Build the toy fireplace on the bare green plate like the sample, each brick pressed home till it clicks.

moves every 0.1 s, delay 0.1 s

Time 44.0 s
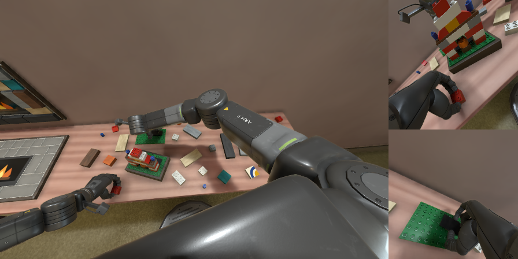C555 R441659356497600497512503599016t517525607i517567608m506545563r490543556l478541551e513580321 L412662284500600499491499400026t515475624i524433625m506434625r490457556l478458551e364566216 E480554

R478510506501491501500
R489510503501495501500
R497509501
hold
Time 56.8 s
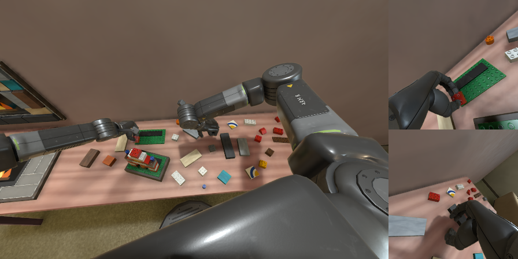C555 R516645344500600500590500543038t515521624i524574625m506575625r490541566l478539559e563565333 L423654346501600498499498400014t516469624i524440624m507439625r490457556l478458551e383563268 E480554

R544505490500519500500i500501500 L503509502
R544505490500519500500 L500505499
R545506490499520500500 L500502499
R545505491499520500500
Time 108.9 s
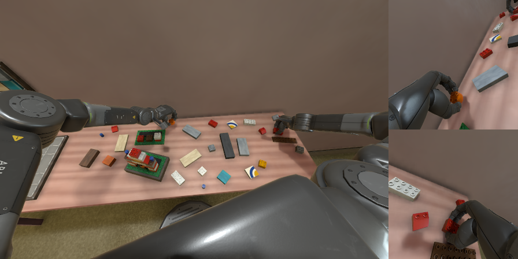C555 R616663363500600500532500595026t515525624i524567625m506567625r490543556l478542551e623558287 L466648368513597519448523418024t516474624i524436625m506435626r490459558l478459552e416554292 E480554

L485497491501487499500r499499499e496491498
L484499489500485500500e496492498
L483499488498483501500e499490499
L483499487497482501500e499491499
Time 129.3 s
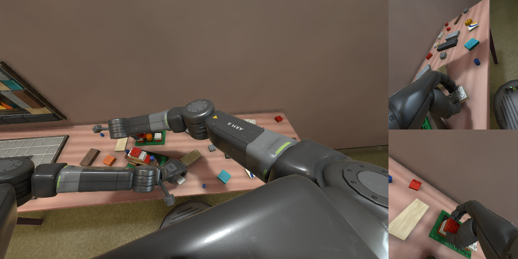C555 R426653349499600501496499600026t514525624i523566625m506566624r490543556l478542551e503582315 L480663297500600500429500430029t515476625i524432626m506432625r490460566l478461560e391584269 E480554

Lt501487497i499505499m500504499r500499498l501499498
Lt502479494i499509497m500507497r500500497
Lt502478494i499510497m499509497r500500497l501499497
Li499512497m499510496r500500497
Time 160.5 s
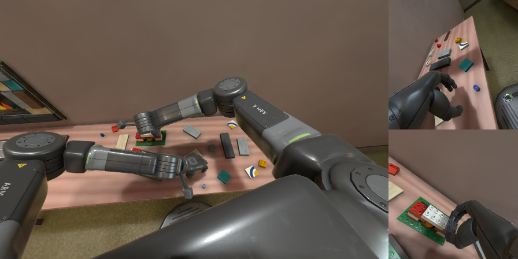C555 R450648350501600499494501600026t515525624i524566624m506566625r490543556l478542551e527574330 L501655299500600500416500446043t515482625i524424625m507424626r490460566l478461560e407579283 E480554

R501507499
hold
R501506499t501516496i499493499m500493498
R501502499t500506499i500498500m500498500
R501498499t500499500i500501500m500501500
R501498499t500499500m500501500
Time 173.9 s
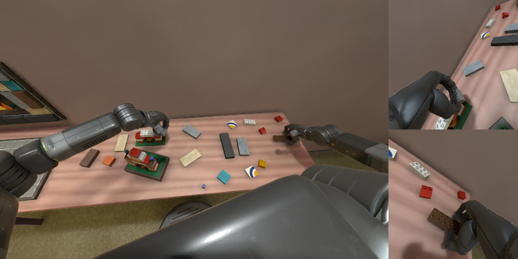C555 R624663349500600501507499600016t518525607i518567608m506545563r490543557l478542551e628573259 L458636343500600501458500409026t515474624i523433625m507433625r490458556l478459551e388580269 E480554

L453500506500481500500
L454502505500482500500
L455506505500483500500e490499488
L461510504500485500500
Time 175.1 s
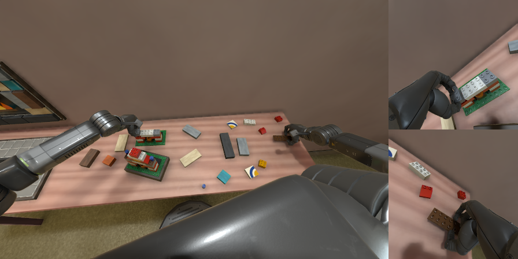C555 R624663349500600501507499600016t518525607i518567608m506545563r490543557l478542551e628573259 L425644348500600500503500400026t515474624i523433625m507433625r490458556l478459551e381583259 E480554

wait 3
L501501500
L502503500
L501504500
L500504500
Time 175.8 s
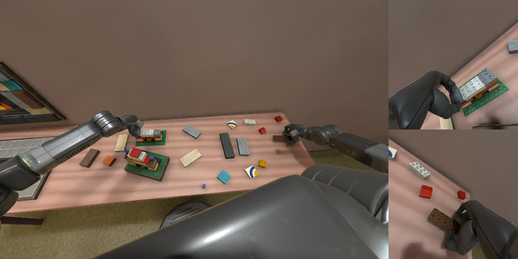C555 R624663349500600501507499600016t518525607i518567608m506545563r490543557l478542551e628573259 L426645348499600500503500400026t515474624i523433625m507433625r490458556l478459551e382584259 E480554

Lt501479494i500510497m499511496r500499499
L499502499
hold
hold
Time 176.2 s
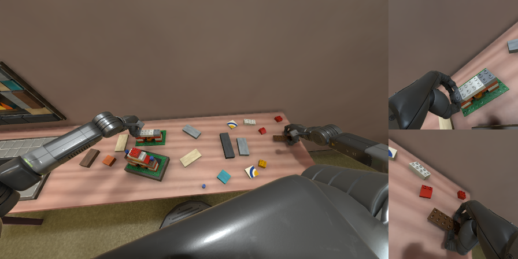C555 R624663349500600501507499600016t518525607i518567608m506545563r490543557l478542551e628573259 L426646348499600500503500400026t515474624i524433625m506433625r490457556l478459551e382584259 E480554

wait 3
L499503499t502476492i498511497m499513495
L499504499t502475492i498512497
L499507499
L499510499
L499511499
L499510499
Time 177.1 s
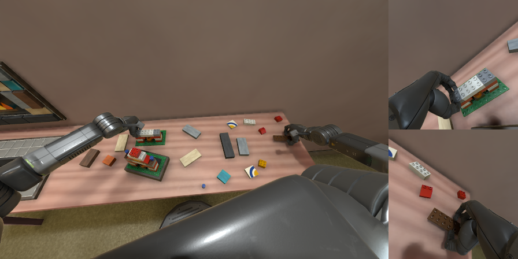C555 R624663350500600501507499600016t518525607i518567608m506545563r490543557l478542551e628573260 L426647348500600501503501400026t515474624i524433625m506433625r490457556l478459551e382585259 E480554

L499511499
hold
hold
hold
R495491501500499500500 L499504499t501486497i499506499m500506499
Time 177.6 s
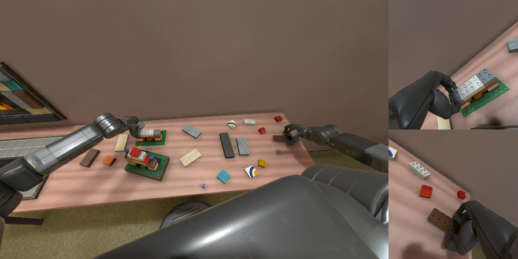C555 R623663350500600501507499600016t518525607i518567608m506545563r490543557l478542551e628573260 L426648349500600501503501400026t515475624i524434625m506434624r490457556l478459551e382585260 E480554

R490483501500498500500 L499500499t500499500i500499500m500500501
R477481501500495500500e501499492 L499500499t500501500m500499500
R464484500499492500500e498509491 L498498499t500501500i500499500
R453485499500490500500 L497490500t500502500i500498500m500498499
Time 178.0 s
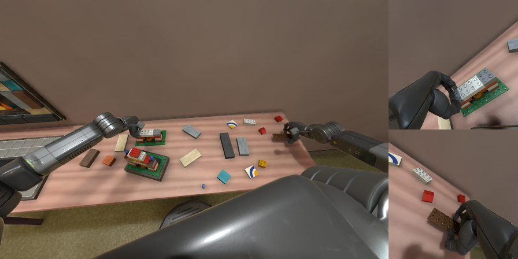C555 R619658349499600501504499600016t518525607i518567608m506545563r490543557l478542551e628572257 L426647348499600500503500400029t514476625i524432625m506432625r490457556l478459551e382585259 E480554

R445486499500489501500 L494481501500499500500t500502500i500497500m500498500
R441488499500489501500 L485479505500497500500t500508500i500492500m500491500r500501504l500501503e494486501
R441489500500490501500 L475482508500495500500t500512500i500487500m500486501
R442490500500491501500 L465491512500493500500t501514500i500486500m500485500r500502507l501502506
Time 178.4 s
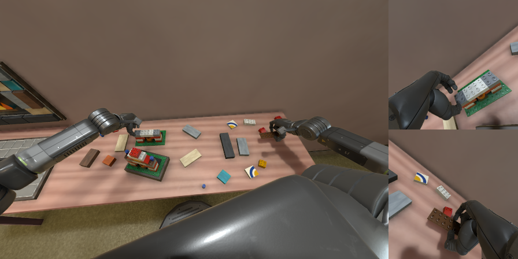C555 R598653349499600500489499599016t518525607i518567608m506545563r490543557l478542551e627575257 L423642349499600500505500400037t514480625i524428625m506428625r490457557l478459551e381582259 E480554

R441490500500491501500 L458500515500491500500l501501503
R442490499500492501500 L455509516500490500500r500499503
R442490499500493501500 L454514516500490499500t500501500m501499500r500500502l500500502
R443492499500495501500e488516528 L455519515500491500500i500499500r500500502
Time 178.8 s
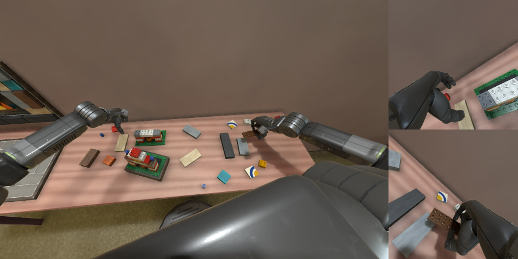C555 R573649349498600500476499597016t518525607i518567608m506545563r490543557l478542551e626577266 L407641355500600500517500401065t515493625i524414625m506414625r490459563l479461556e380580259 E480554

R443492500500495501500e483531522 L456521515501491500500
R442492500500496501500e477538522 L463522512501492500500r500501501l501500502
R441491499500496501500 L470521509500493500500r500501501
R441491499500497501500 L482517505
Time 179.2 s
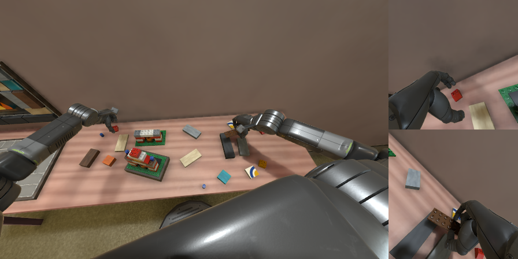C555 R550646349498600500469500595016t518525607i518567608m506545563r490543557l478542551e619588276 L389650361500600500529500404065t515493625i524413625m507414625r490459565l478461558e384582262 E480554

R441492499500498501500 L491513502501498500500
R440492499500499501500 L497507501
R442492499e450537522 L498503500
R443492499500500501500e447532520 L499501499
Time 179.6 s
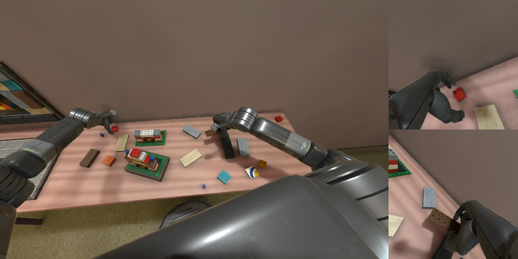C555 R525644349497600499467500594016t518525607i518567608m506545563r490543557l478542551e603605286 L384656363501600500533500406065t515493625i524413625m507414625r490460566l479461560e387585264 E480554

R442493498500501501500e445526520
R443493498500502501500e449514525
R443494498500503501500e457496536
R443494499500504501500e461482543
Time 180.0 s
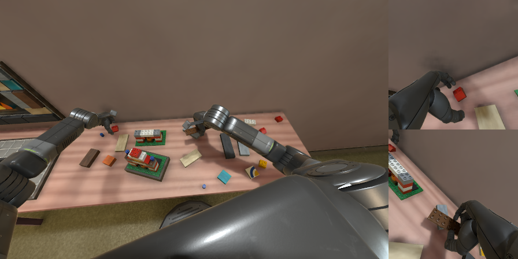C555 R500641348496600499468500595016t518525607i518567608m506545563r490543557l478542551e580616296 L384656363501600500533500406065t515493625i524413625m507414625r490460566l479461560e388585264 E480554

R444495500500505501500e457479541
R444496499500506501500e452481534
R444497498499506501500e447484526
R444497498499507501500e444485518
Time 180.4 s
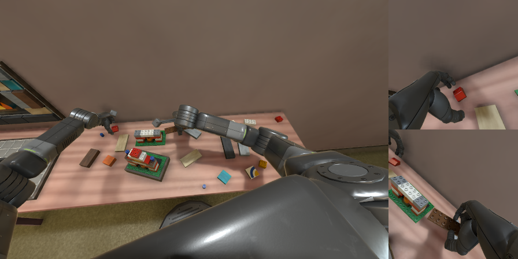C555 R476639348495600499475500597016t518525607i518567608m506545563r490543557l478542551e562608312 L384656363500600500533500406065t515493625i524413625m507414625r490460566l479461560e388585264 E480554

R443499498499508501500e441484512
R445501499500509501500e442479510
R449503499500508501500e446475508
R461505499500507501500e457478504
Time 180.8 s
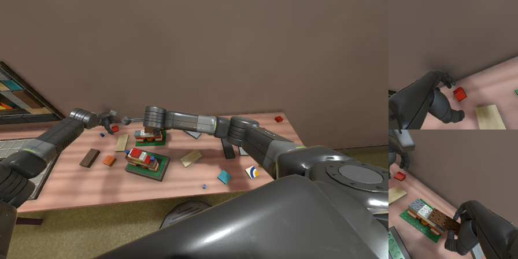C555 R452640348494600498486501599016t518525607i518567608m506545563r490543557l478542551e538601318 L384656363501600500533500406065t515493625i524413625m507414625r490460566l479461560e388585264 E480554

R474508499500505501500e470484501
R488509499e485492500
R497508500500501500500e494495501
R501505500e498496502
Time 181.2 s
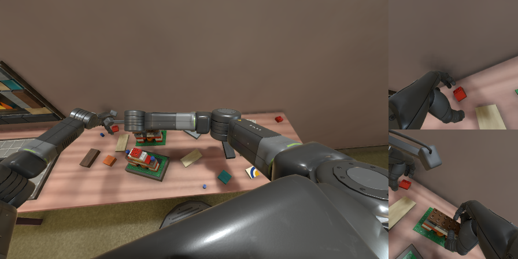C555 R440643348493600499494501600016t518525607i518567608m506545563r490543557l478542551e525594319 L385657363501600500533500406065t515493625i524413625m507414625r490460566l479461560e388585264 E480554

Re499496502
hold
R501499499
hold
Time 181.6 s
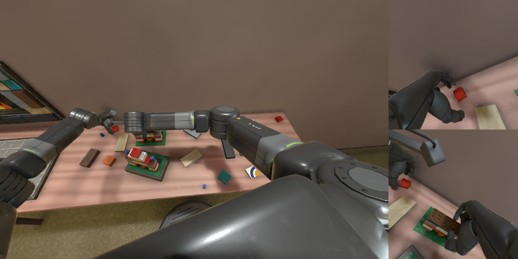C555 R439644348494600499494501600016t518525607i518567608m506545563r490543557l478542551e524592320 L384656363501600500533500406065t515493625i524413625m507414625r490460566l479461560e388585264 E480554

hold
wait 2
R503499499 L502498499
R504499499 L503498499
L503498499
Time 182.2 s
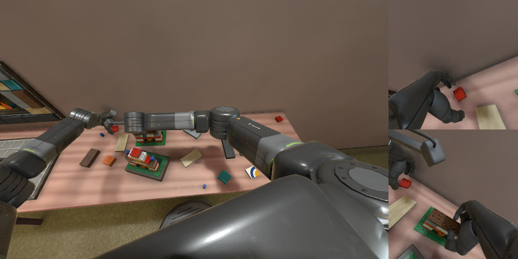C555 R439645348494600499494501600016t518525607i518567608m506545563r490543557l478542551e524592320 L385656363501600500533500406065t515493625i524413625m507414625r490460566l479461560e388585264 E480554

hold
hold
hold
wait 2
R501499500500501502500e501497502 L501502500500499501500
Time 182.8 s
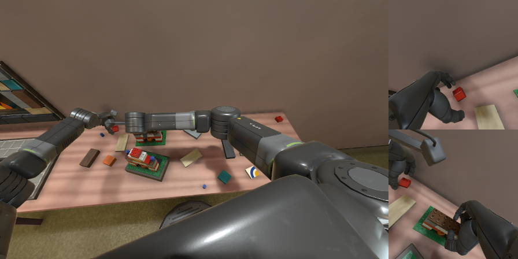C555 R440645348494600499494501600016t518525607i518567608m506545563r490543557l478542551e525592320 L385656362501600500533500406065t515493625i524413625m507414625r490460566l479461560e388585264 E480554

R501500501500502503500e501495503 L501506501
R501501501e500494503 L502511501
R501502500e498495502 L502513500
R501502499e498495502 L501513499
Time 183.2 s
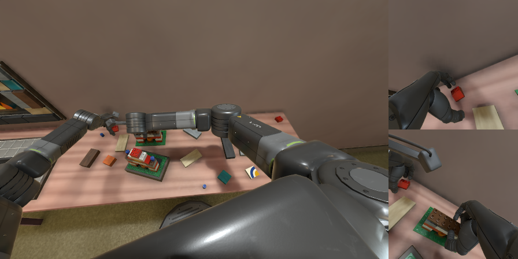C555 R440646348491600499496501600016t518525607i518567608m506545563r490543557l478542551e525591321 L385660363500600500534500406065t515493625i524413625m507414625r490460566l479461560e390586265 E480554

R500502499e498494503 L500510499t500498500i500503500m500503500
R501501499e498494503 L501506499t500496500i500505500m500505500
R501501499e499495502 L502503500i500505500m500505500
Lt500496500i500505500m500505500
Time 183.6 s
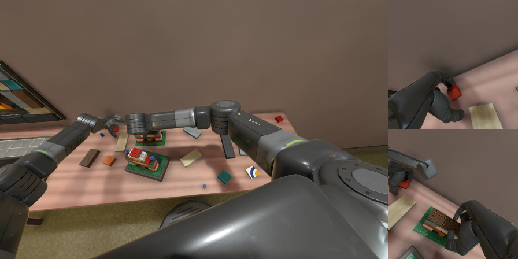C555 R440647348491600499496501600016t517525607i518567608m506545563r490543557l478542551e524589322 L385664363500600500534500406059t515491625i524417625m507417625r490460566l479461560e392589266 E480554

Lt500496500i500505500m500505500
Lt500496500i500505500m500505500
Lt500496500i500505500m500505500
Lt500496500i500505500m500505500
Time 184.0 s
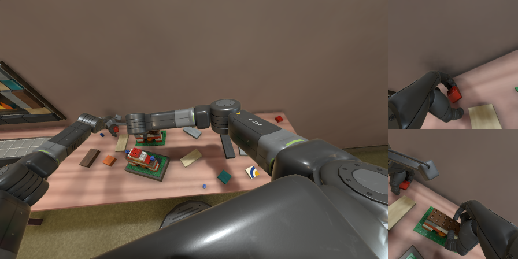C555 R439647348491600499496501600016t517525607i518567608m506545563r490543557l478542551e524588323 L385665363500600500534500406049t515487625i524423625m507423625r490460566l479461560e392589266 E480554

Lt500496500i500505500m500505500
Lt500495500i500505500m500505500
Lt500495500i500505500m500505500
Lt500495500i500505500m500505500
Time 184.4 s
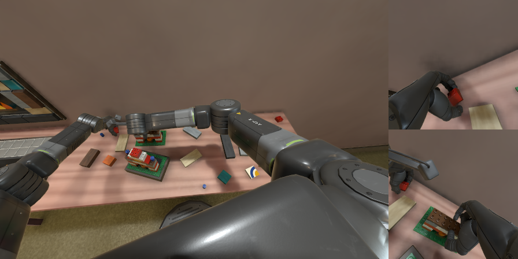C555 R439647348491600499496501600016t517525607i518567608m506545563r490543557l478542551e524588323 L385665363500600500534500406038t515482625i524430625m507430625r490460566l479461560e392589266 E480554

Lt500495500i500505500m500505500
L501499499t500494500i500505500m500505500
Lt500494500i500505500m500505500
Lt500494499i499502499m500502499
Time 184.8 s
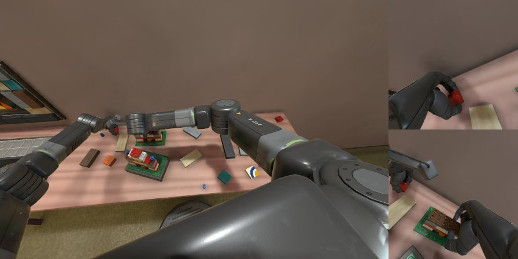C555 R439647348491600499496501600016t517525607i518567608m506545563r490543557l478542551e524588323 L385664363500600500534500406029t515478625i524435626m507435626r490460566l479461560e392589266 E480554

Lt501486497i499506498m499505498r500499498l500500498
Lt501479494i498509497m499509496r500500497
Lt502477493i498510497m499510496r500500497l501500497
Lt502477493i498512496m500511495r500500497
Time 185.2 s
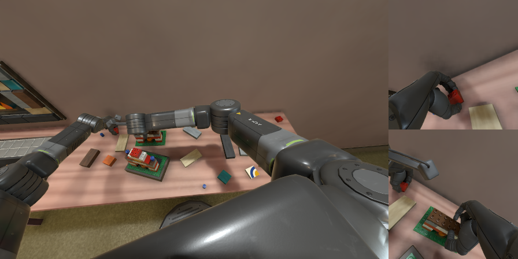C555 R439647348491600499496501600016t517525607i518567608m506545563r490543557l478542551e524588323 L385664363500600500534500406026t515476625i523435625m506436625r490460564l479461558e392589266 E480554

Lr500500497l501499498
Li499512497m500511496r500500497l500500498
Lr500500497l500500498
hold
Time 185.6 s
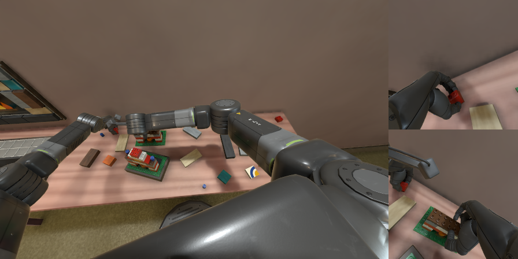C555 R439647348491600499496501600016t517525607i518567608m506545563r490543557l478542551e524588323 L385664363500600500534500406022t515474624i523437625m507437625r490460560l479460555e392588266 E480554

Rt500508497i501492497 Lt501485496i499508497m499508497l500500499
R501499500t500503499i500497499 L500501498500502501500t500495499i500503499m500502499r500500501
Rt500499500i500501500e500493503 L500501496500504501500t500501500i500499500m500499500l500500501
R502498500t500498500 L499502494500507500500t500501500i500499500m500499500
R502497500t500499500e499493503 L498502493500510500500t499501500i499499500m500499500
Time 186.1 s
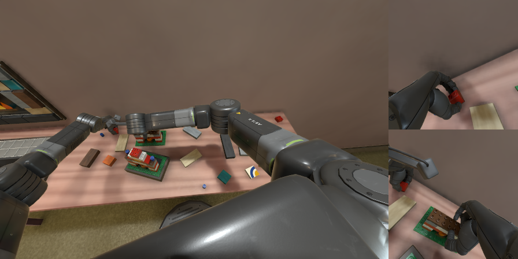C555 R439647348491600499496501600016t517525607i517567608m506545563r490543557l478542551e524587323 L385664363499600500532500405025t516475624i524435625m507436625r490460560l479460554e391588266 E480554

R501493499t500499500i500502500m500500501r500500501l500500501e499492503 L498501492500511500500
R501488498t499494500i499507500m500499505r500500502l500498503 L498499492500511500500m500501499
R504482496500499499500t498490503i498512502m500500506r500498506l501497505 L498499492500511500500i500503499
R507478494499497499500t497488508i498512507m500500506r500499504l501499504 L499499492500512500500
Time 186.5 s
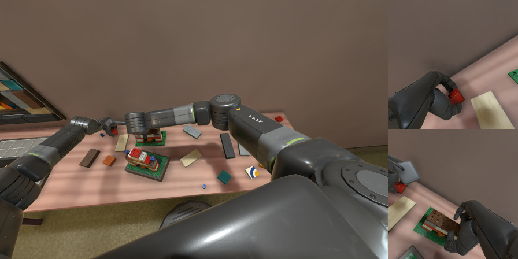C555 R440645348491600499496501600020t517522607i517570608m506544565r490543558l478541553e524584324 L384665360500600500517500402029t516477624i523432626m507434625r490460560l478460555e389588263 E480554

R513479487498495497500m500500506r500501504l500500503 L498499491500513500500i500503499
R519484481497494496500i499505505m500499505r500500502l500500502 L498499491500513500500i500503500
R522490477496493495500r500500502 L499499492501513500500t499498500i500504500
R521495478496493495500l501500501 L499499492500513500500t499497499
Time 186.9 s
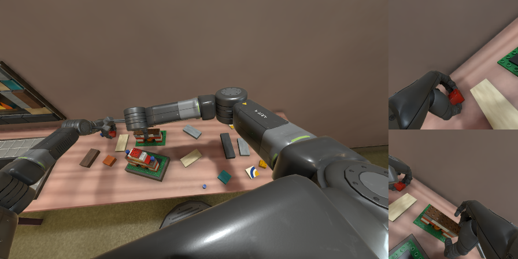C555 R444637343495600496489503599038t514510615i515583615m506544573r490542563l478540557e529580327 L382665357500600500499500400029t516477624i524433625m507435625r490460560l478460555e387589260 E480554

R516498483497494496500t501500500r500500502l501500501 L499499491500513500500i499504499m500501500
R510499490498496497500l501500501 L499499491500513501500
Rr500499501 L499499492500513501500m500502500
Rl500500501 L499499492500513500500t501496500i499503499
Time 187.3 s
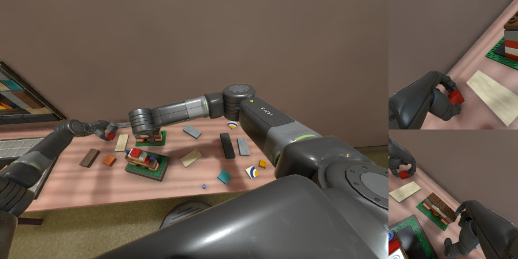C555 R451636336501600492481508598039t515510615i515584617m506543574r490542565l479539559e533579329 L382665354500600500480500402028t514477624i524434626m507435625r490460560l478460555e386590259 E480554

Rr500499501 L500499492500513500500
R501499499 L500499492500513500500m500501499
L500499491500513500500t501496499
L500499491500513500500
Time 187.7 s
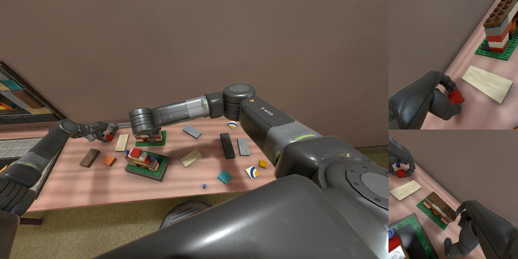C555 R451636335502600491481509598039t515510615i515584617m506543574r490540566l478539560e533578329 L381665351500600500462500407028t515477624i523434625m507435625r490460560l478460555e387591259 E480554

L500499491500513500500t501496499i500504498
L501499491500513500500t501495499
L501499492500512500500
L501499492500511500500t501496500i500501500m499501500r500500505l500501505
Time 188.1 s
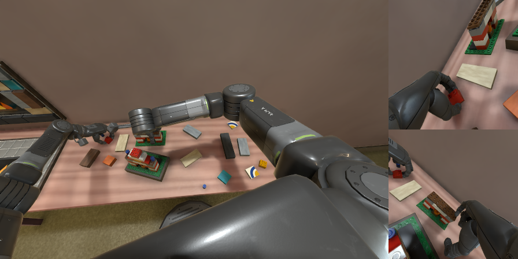C555 R451636335502600491481509598039t515510615i515584617m506543574r490540566l478539560e533578329 L381665348500600500445500416028t515477624i523434625m507435624r490460560l478460555e388591260 E480554

L501499492500510500500t501493500i500503500m499503500r500500504l501500503
L501498493500510500500t501490499i499505500m499504499r500499499l500499499
L501499494500508500500t501492499i499505499r500500497l501499497
L501499495500506500500t502495499i499503499m500503499r500500497
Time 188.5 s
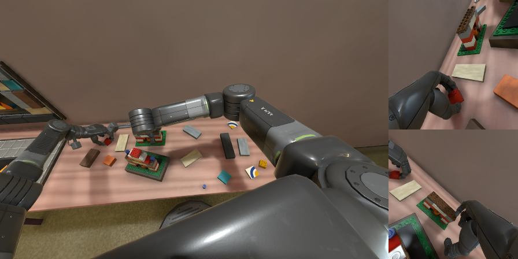C555 R451636335502600491481509598039t515510615i515584617m506543574r490540566l478539560e533578329 L380664345500600501433501426027t514475624i524433625m506434625r490460563l479460557e390590262 E480554

Lt501498499m500502499r500500497l500499498
Lt501499500i500502500r500499498
Lt501499500i500501500m500501500r500499500
Li500502500l500501501
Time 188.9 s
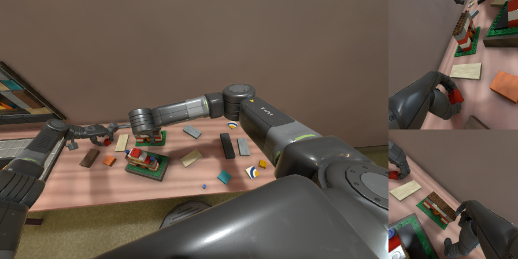C555 R451636335502600491481509598039t515510615i515584617m506543574r490540566l478539560e533578329 L380664344500600501429501430028t514476624i523433625m506434625r490459559l478459554e390590263 E480554

Lt501499500r500500502l501501502
Rt500498502i501503503m500500504
Rt503491507i503510507m499502521 Li500502499
Rt500485508i504513508m499523542 Lr500500501l500500501
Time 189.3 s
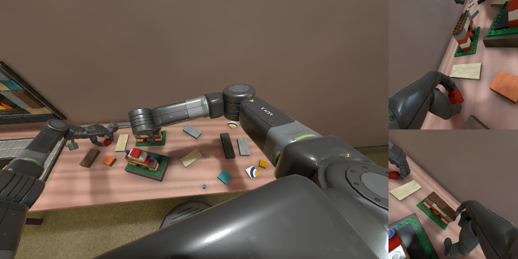C555 R451636335502600491481509598040t515509616i515586618m506543575r490540566l478539560e533578329 L380664344500600501429501429029t515476624i523433626m506433625r490459561l479460555e391590263 E480554

Rt496484505i505516503m500555543
Rt501488501i506510501m501552526
Rt501495500m501535507
Rt501497499i503501500m501516500
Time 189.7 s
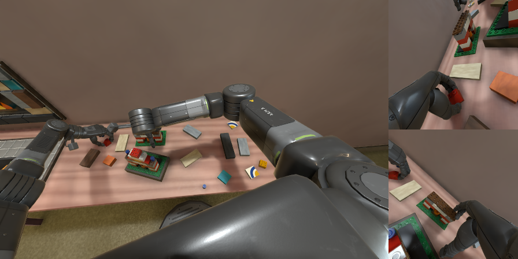C555 R451636335502600491481509598092t514491624i521605624m506590625r490540566l478539560e533578329 L380665344500600501429501429029t515476624i524433625m506433625r491459562l479460556e391590263 E480554

hold
hold
hold
hold
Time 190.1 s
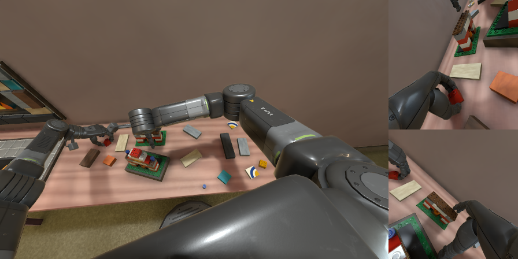C555 R451636335502600491481509598096t516488623i524606624m507606625r490540566l478539560e533578329 L380665344500600501429501429029t515476624i524433625m506433625r490459562l479460556e391590263 E480554

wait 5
R501501500t499505502i500497501m500499500
R501504500t499506502i500494501m500495500 Lt500499500i500501500m500501500
R501505500499500501500 Lt500501500i500499500m500499500
R501505500i500498500m499500500
R501507500t500506501i500497501m500499500r500500499l501500499 Lt500502500i500498500m500498500
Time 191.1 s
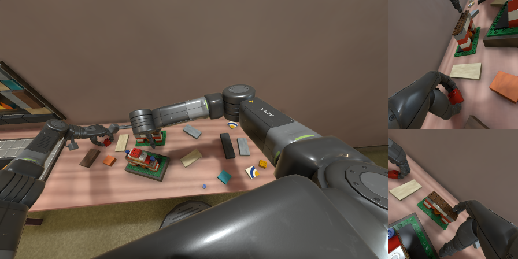C555 R451637335502600491481509598093t515493624i524600625m506602625r490540566l478539560e534579329 L380665344500600501429501429029t515477624i524432625m506433626r490459562l479460556e391590263 E480554

R502509499t501500500i500500501m500498500r501500500l501500500 L501496499t500503500i500498500m500498500
R502512498i500501500r501500500 L501492499t500505500i500496500m500496500
R502514498t500498499m500499500r500500501e499511496 L501488499i500494500m500493500r500500502l500500501e491494495
R502516496r499500500 L502485499l500500502e490492494
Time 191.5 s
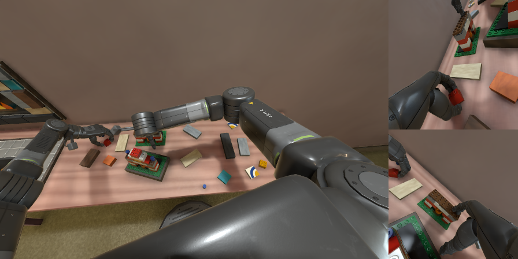C555 R451641336501600491481509598090t515495625i524599626m506599625r491540566l479539559e534581328 L380663344500600501429501429036t514480624i524429625m506430626r490459562l479460556e390590263 E480554

R502518496498500499500 L501484500l500501502e491493494
R502518497 L501486502500499500500r500500502l500500502
Rm501500502 L500491502499497500500l500500501
R502511499m501500503 L500494502500492500500
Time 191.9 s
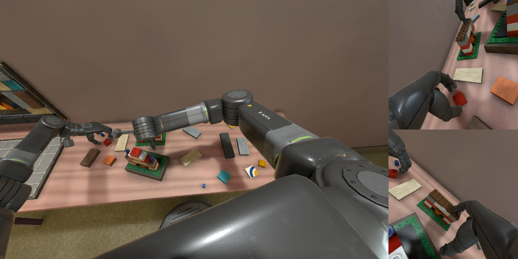C555 R450642337499600496482504598091t515494624i523600625m506600624r490540566l479539560e533583329 L380657345500600501429501429043t514482624i524424625m506424626r491459564l478461558e385587261 E480554

R502504500 L500498502500488500500r500501501
R502497501 L500500501500485500500l501500501
R500491501i501500499 L500499501500483500500
R493488500i501500499 L501499500500483500500
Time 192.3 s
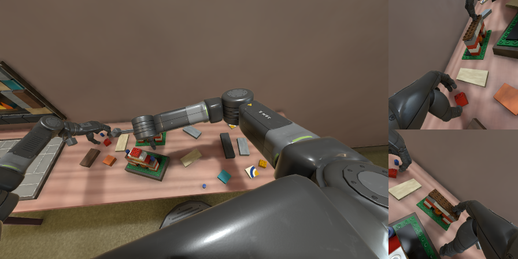C555 R451641336501600494482506598090t515494624i523600626m506599626r490540566l479539560e533582328 L380656344500600500442500419043t514482624i524424625m506424626r491460566l479461559e382587255 E480554

R483486498 L502498499500482500500
R470490496i500500501m500500499 L502498498500482500500
R460494497 L501498498500483500500
R463500497 L501499499500483500500
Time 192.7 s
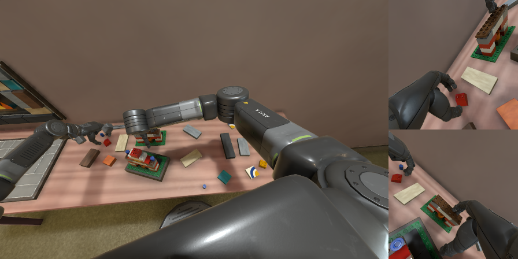C555 R444637335502600491482509598091t515494624i524600625m507600626r490540566l479539560e526579327 L380656344500600500464500407043t514482624i524424625m506424626r491460566l479461560e378586248 E480554

R474504498 L501498500500482500500
R487507499 L503498501500482500500e496494498
R496509500 L503498500500483500500
R501512499 L502498499500483500500
